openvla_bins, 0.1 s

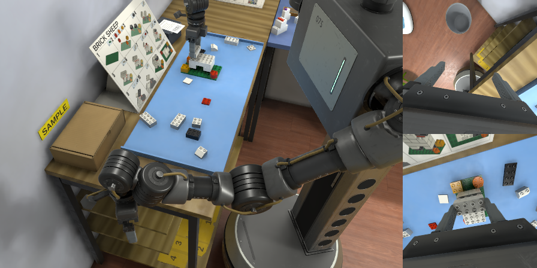R -26 -352 1413, -3 66 75, 31 -71 64, 62. L -183 219 890, -3 67 74, -18 -74 65, 110. Base. Camera 927, 3 -67 -75

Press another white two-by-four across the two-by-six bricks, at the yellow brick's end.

128 128 128 128 128 128 121 128 128 128 128 128 128 255 128 128 128
